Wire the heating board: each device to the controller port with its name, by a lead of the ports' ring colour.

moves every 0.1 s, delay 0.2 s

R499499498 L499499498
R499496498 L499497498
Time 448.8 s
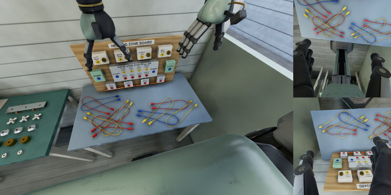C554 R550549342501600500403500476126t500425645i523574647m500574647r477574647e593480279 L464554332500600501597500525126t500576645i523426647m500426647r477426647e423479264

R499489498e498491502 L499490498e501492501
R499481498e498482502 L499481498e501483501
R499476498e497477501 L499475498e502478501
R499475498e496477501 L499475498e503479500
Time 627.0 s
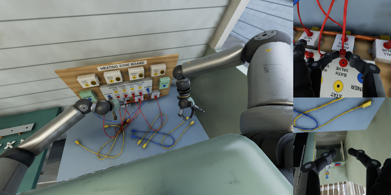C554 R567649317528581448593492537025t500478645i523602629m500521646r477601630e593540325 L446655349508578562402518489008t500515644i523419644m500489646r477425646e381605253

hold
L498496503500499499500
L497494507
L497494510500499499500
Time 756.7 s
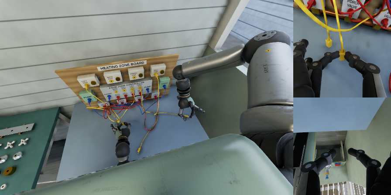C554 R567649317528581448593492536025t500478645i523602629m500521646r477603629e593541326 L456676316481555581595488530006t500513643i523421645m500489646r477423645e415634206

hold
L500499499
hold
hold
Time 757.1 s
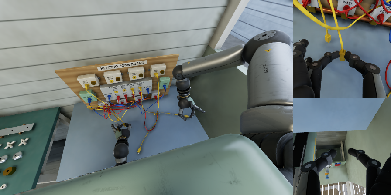C554 R567649317528581448593492537025t500478645i523602629m500521646r477603629e593541326 L457675315484557581596489527006t500513643i523421645m500489646r477423645e414634205

hold
hold
hold
hold
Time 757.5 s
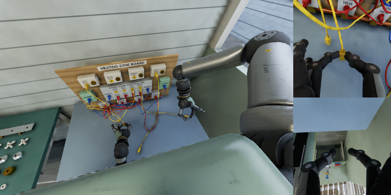C554 R567649317528581448593492536025t500478645i523602629m500521646r477603629e593541326 L457675315484557581596489527006t500513643i523421645m500489646r477423645e414634205

hold
hold
hold
hold
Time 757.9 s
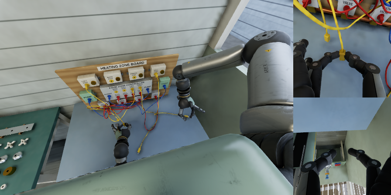C554 R567649317528581448593492536025t500478645i523602629m500521646r477603629e593541326 L457675315484557581596489527006t500513643i523421645m500489646r477423645e414634205

hold
hold
hold
hold
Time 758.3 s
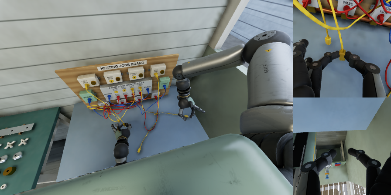C554 R567649317528581448593492536025t500478645i523602629m500521646r477603629e593541326 L457675315484557581596489527006t500513643i523421645m500489646r477423645e414634205

hold
hold
hold
hold
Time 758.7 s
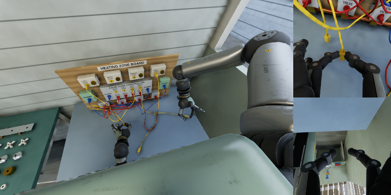C554 R567649317528581448593492536025t500478645i523602629m500521646r477603629e593541326 L457675315484557581596489527006t500513643i523421645m500489646r477423645e414634205

hold
hold
hold
hold
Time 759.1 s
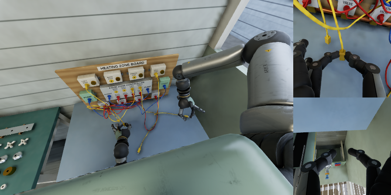C554 R567649317528581448593492536025t500478645i523602629m500521646r477603629e593541326 L457675315484557581596489527006t500513643i523421645m500489646r477423645e414634205

hold
hold
hold
hold
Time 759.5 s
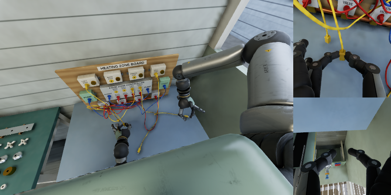C554 R567649317528581448593492536025t500478645i523602629m500521646r477603629e593541326 L457675315484557581596489527006t500513643i523421645m500489646r477423645e414634205

hold
hold
hold
hold
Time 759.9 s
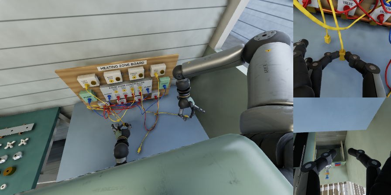C554 R567649317528581448593492536025t500478645i523602629m500521646r477603629e593541326 L457675315484557581596489527006t500513643i523421645m500489646r477423645e414634205

hold
hold
hold
hold
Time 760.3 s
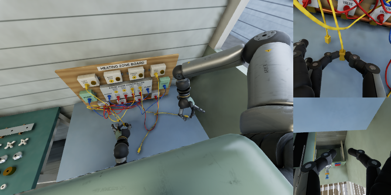C554 R567649317528581448593492536025t500478645i523602629m500521646r477603629e593541326 L457675315484557581596489527006t500513643i523421645m500489646r477423645e414634205

hold
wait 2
L504500497
L510500495e507502502
L519500490e515504501
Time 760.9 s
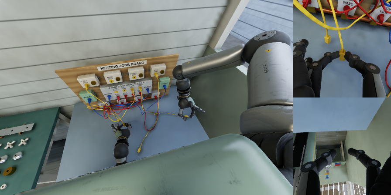C554 R567649317528581448593492536025t500478645i523602629m500521646r477603629e593541326 L457675315484556581596489527006t500513643i523421645m500489646r477423645e415634205

L526498487500501502500
L527494485498508510500
L524489486497515519500e521502489
L517486488496521525500e520500480
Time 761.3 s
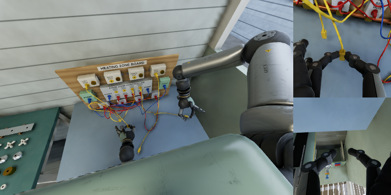C554 R567649317528581448593492536025t500478645i523602629m500521646r477603629e593541326 L466675311484557581596492525006t500513643i523421645m500489646r477423645e420635205

L512484489496524529500e510499484
L508483491497526530500
L506483493497526530500e494497496
L503483495497527531500e494497493
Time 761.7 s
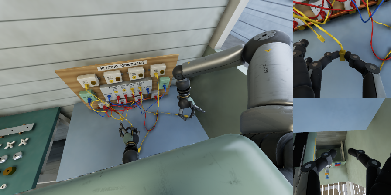C554 R567649317528581448593492536025t500478645i523602629m500521646r477603629e592541326 L473668306489556582593535489006t500513643i523421645m500489646r477423645e426635199

L502483496498528530500
L500483497499528529500
L499484498499528529500
L498484499500529528500
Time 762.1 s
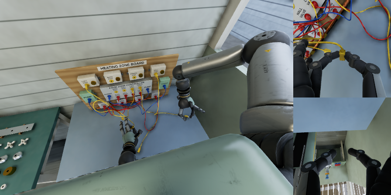C554 R567649317528581448593492536025t500478645i523602629m500521646r477603629e592541326 L474662305496556583563566459006t500513643i523421645m500489646r477423645e423634197

L496483500501529528500
L495483501503529527500
L495483501504530527500e457485519
L494483502505529526500e453480522
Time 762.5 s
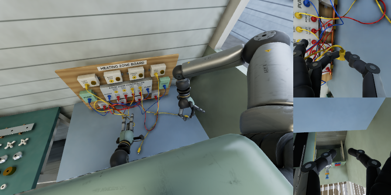C554 R567649317528581448593492536025t500478645i523602629m500521646r477603629e593541326 L473654305510556582501582443006t500513643i523421645m500489646r477423645e407631202

L493482504507530526500e449473523
L493481505508530524500
L492480506509529522500
L491479507507526517500
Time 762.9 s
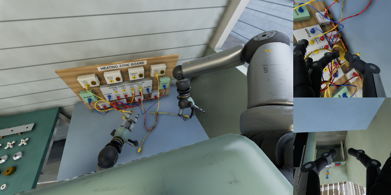C554 R567649317528581448593492536025t500478645i523602629m500521646r477603629e593541326 L471647307524555580447576463006t500513643i523421645m500489646r477423645e387620212

L491479507505523512500
L493483505502515505500
L496489502499508500500
L500494500
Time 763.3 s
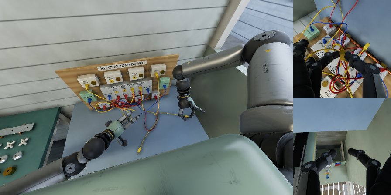C554 R567649317528581448593492537025t500478645i523602629m500521646r477603629e593541325 L467639311537555575426566488006t500513643i523421645m500489646r477427647e369600221

hold
hold
hold
hold
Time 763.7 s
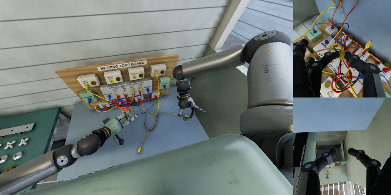C554 R567649317528581448593492537025t500478645i523602629m500521646r477603629e593541325 L467637311540556573427567489006t500513643i523421645m500489646r477427647e366597222

hold
hold
hold
hold
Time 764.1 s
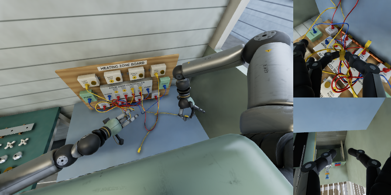C554 R567649317528581448593492536025t500478645i523602629m500521646r477603629e593541325 L467637311540556573427567489006t500513643i523421645m500489646r477427647e366597222

hold
hold
hold
hold
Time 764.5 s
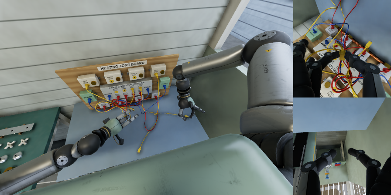C554 R567649317528581448593492536025t500478645i523602629m500521646r477603629e593541325 L467637311540556573427567489006t500513643i523421645m500489646r477427647e366597222

hold
hold
hold
hold
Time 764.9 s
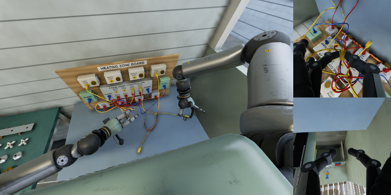C554 R567649317528581448593492536025t500478645i523602629m500521646r477603629e593541325 L467637311540556573427567489006t500513643i523421645m500489646r477427647e366597222

hold
hold
hold
hold
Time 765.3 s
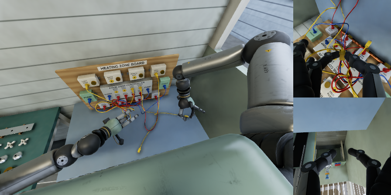C554 R567649317528581448593492536025t500478645i523602629m500521646r477603629e593541325 L467637311540556573427567489006t500513643i523421645m500489646r477427647e366597222

hold
hold
L500495502499503500500
L497490506498505500500
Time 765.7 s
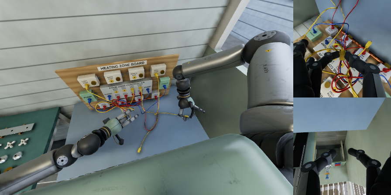C554 R567649317528581448593492536025t500478645i523602629m500521646r477603629e593541325 L467637311540556573427567489006t500513643i523421645m500489646r477427647e366597222

L492485512496507502500
L489483516493508504500
L487485518492508506500
L488489518492506508500
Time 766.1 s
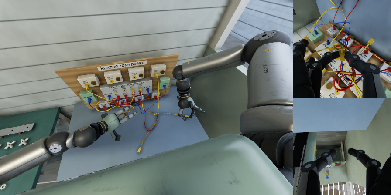C554 R567649317528581448593492537025t500478645i523602629m500521646r477603629e593541326 L464632316545561565424565491006t500513643i523421645m500489646r477427647e362587232

L489491516492505509500
L489491517493504510500
L490495517493503510500
L490498517493503511500
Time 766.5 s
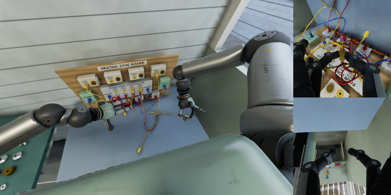C554 R567649316528581448593492537025t500478645i523602629m500521646r477603629e593541325 L458628324541573554417554491006t500513643i523421645m500489646r477425646e364581247

L490500517494502511500
L490501517494502511500e514485534
L490504516495502511500e512479531
L490507515497501511500e511481526
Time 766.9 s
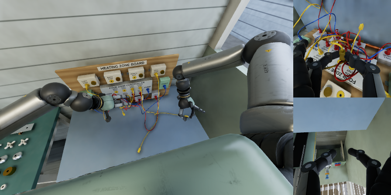C554 R567649316528581448593492537025t500478645i523602629m500521646r477603629e593541325 L454628332531584545409539489006t500513643i523421645m500489646r477424646e369575262

L490510514498500510500e511483522
L491511514498500509500e513484521
L490514518498500508500e512486519
L490519523499500506500e511494515
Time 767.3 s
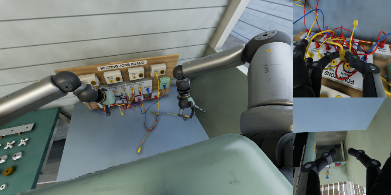C554 R567649316528581448593492537025t500478645i523602629m500521646r477603629e593541325 L449631337520589542404527489006t500513643i523421645m500489646r477424646e372569269

L492518523
L495513516500499501500
L498507508
hold
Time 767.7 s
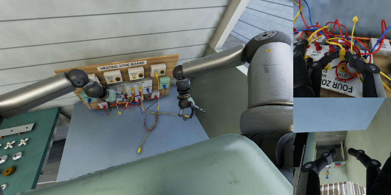C554 R567649316528581448593492537025t500478645i523602629m500521646r477603629e593541325 L446639347513591540403520488006t500513643i523421645m500489646r477423645e376566275

hold
hold
hold
hold
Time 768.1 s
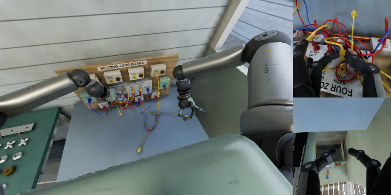C554 R567649316528581448593492536025t500478645i523602629m500521646r477603629e593541325 L446640348513591540403519487006t500513643i523421645m500489646r477423645e377567276

hold
hold
hold
hold
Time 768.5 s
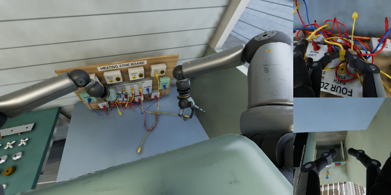C554 R567649316528581448593492536025t500478645i523602629m500521646r477603629e593541325 L446640348513591540403519487006t500513643i523421645m500489646r477423645e377567276

hold
hold
hold
hold
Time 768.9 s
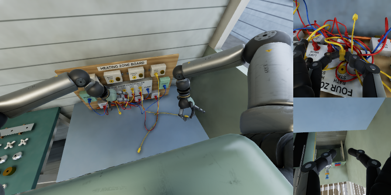C554 R567649316528581448593492537025t500478645i523602629m500521646r477603629e593541325 L446640348513591540403519487006t500513643i523421645m500489646r477423645e377567276

hold
hold
hold
hold
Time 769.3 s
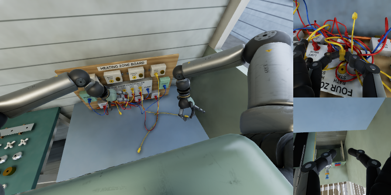C554 R567649316528581448593492536025t500478645i523602629m500521646r477603629e593541325 L446640348513591540403519487006t500513643i523421645m500489646r477423645e377567276

L500501497498500500500
L501503494495500499500
L503505489492500498500
L504507483490500498500
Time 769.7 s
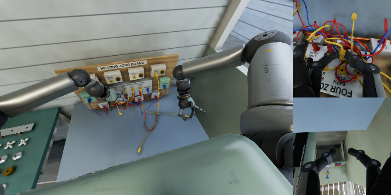C554 R567649316528581448593492536025t500478645i523602629m500521646r477603629e593541325 L446641347513592537403520487006t500513643i523421645m500489646r477423645e378567277

L505505478491500498500
L504502478494500498500e499495500
L503500482e498489500
L502499489e498491500
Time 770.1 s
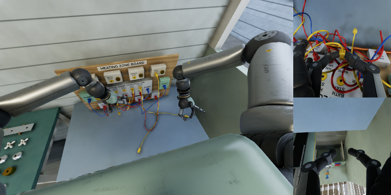C554 R567649316528581448593492537025t500478645i523602629m500521646r477603629e593541325 L448643340516595526403521485006t500513643i523421645m500489646r477423645e378568277

L501499494
L500500497499501500500
L500499499
L500499500500500500500
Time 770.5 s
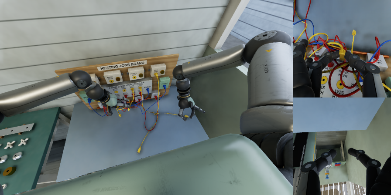C554 R567649316528581448593492536025t500478645i523602629m500521646r477603629e593541325 L448643336517595525403521484006t500513643i523421645m500489646r477423645e377564277

L500499499
hold
hold
hold
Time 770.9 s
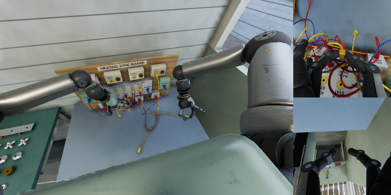C554 R567649316528581448593492537025t500478645i523602629m500521646r477603629e593541325 L449643336517596524403521485006t500513643i523421645m500489646r477423645e377564277

hold
hold
hold
hold
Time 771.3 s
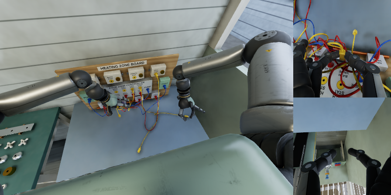C554 R567649316528581448593492536025t500478645i523602629m500521646r477603629e593541325 L449643336517596524403521485006t500513643i523421645m500489646r477423645e377564277

hold
hold
hold
hold
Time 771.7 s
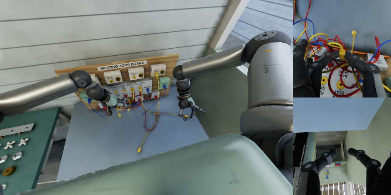C554 R567649316528581448593492536025t500478645i523602629m500521646r477603629e593541325 L449643336517596524403521485006t500513643i523421645m500489646r477423645e377564277

hold
hold
hold
hold
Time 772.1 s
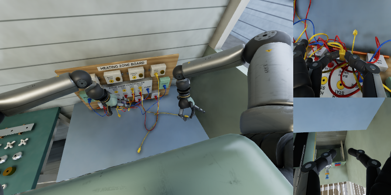C554 R567649316528581448593492536025t500478645i523602629m500521646r477603629e593541325 L449643336517596524403521485006t500513643i523421645m500489646r477423645e377564277

hold
hold
hold
hold
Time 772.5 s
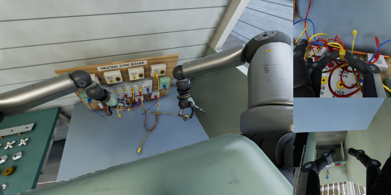C554 R567649316528581448593492536025t500478645i523602629m500521646r477603629e593541325 L449643336517596524403521485006t500513643i523421645m500489646r477423645e377564277

hold
hold
hold
hold
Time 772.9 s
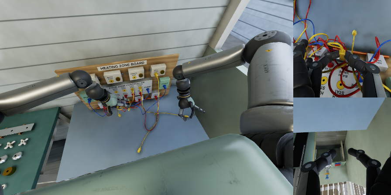C554 R567649316528581448593492536025t500478645i523602629m500521646r477603629e593541325 L449643336517596524403521485006t500513643i523421645m500489646r477423645e377564277

hold
hold
hold
hold
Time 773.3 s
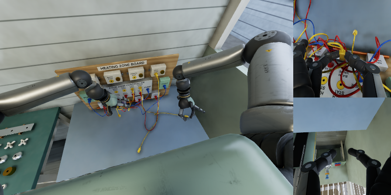C554 R567649316528581448593492536025t500478645i523602629m500521646r477603629e593541325 L449643336517596524403521485006t500513643i523421645m500489646r477423645e377564277

hold
hold
hold
hold
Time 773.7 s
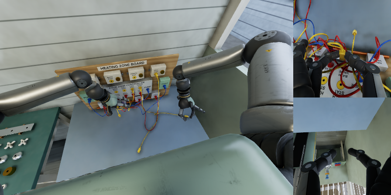C554 R567649316528581448593492536025t500478645i523602629m500521646r477603629e593541325 L449643336517596524403521485006t500513643i523421645m500489646r477423645e377564277

hold
hold
hold
hold
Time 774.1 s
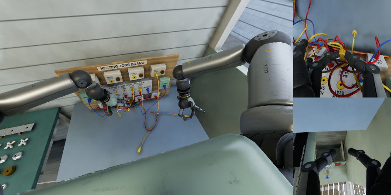C554 R567649316528581448593492536025t500478645i523602629m500521646r477603629e593541325 L449643336517596524403521485006t500513643i523421645m500489646r477423645e377564277

hold
hold
hold
L500499497499500500500
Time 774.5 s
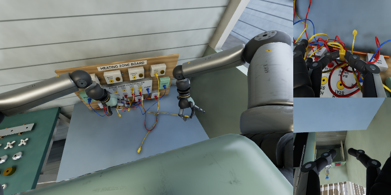C554 R567649316528581448593492536025t500478645i523602629m500521646r477603629e593541325 L449643336517596524403521485006t500513643i523421645m500489646r477423645e377564277

L501499494498500499500
L503499489497500499500
L503499485495500499500e501495502
L504498482494500498500e501488503
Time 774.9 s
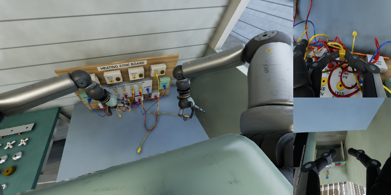C554 R567649316528581448593492536025t500478645i523602629m500521646r477603629e593541325 L449643335517596523404521484006t500513643i523421645m500489646r477423645e377564277

L504497482493500498500e500489502
L504497482493500499500
L504498484494500499500
L503498488496500499500
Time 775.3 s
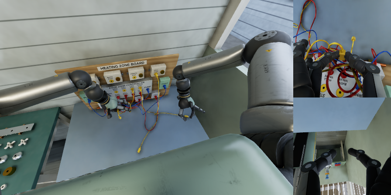C554 R567649316528581448593492536025t500478645i523602629m500521646r477603629e593541325 L451643327519597512404522482006t500513643i523421645m500489646r477423645e377561278

L501498492497500499500e500494501
hold
L500499498
hold
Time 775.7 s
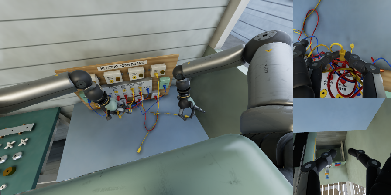C554 R567649316528581448593492537025t500478645i523602629m500521646r477603629e593541325 L452642323521598508404522481006t500513643i523421645m500489646r477423645e377560278

hold
hold
hold
hold
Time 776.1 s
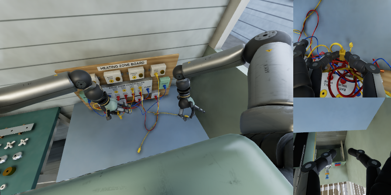C554 R567649316528581448593492536025t500478645i523602629m500521646r477603629e593541325 L452642323521598508404522481006t500513643i523421645m500489646r477423645e377559278

hold
hold
hold
hold
